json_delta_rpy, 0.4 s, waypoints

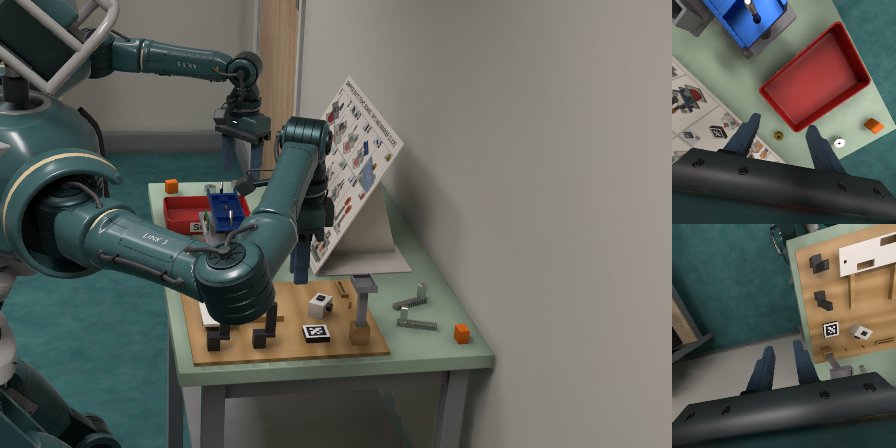R 368 -302 190, 0 -1 -100, 28 96 0, 26. L 525 285 109, -1 -2 -100, -39 92 -1, 64. Base. Camera -293 -1592 930, 44 80 -41, 89 -46 7

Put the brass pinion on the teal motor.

{"right": {"position": {"x": 0.2, "y": 0.3, "z": 0.4}, "rotation": {"roll": 0.7, "pitch": -0.1, "yaw": -0.1}}, "left": {"position": {"x": 69.9, "y": 34.2, "z": -51.0}, "rotation": {"roll": 0.3, "pitch": -0.4, "yaw": -17.4}}, "base": {"forward": -0.1, "left": 0.5, "turn_left": 0.0}}
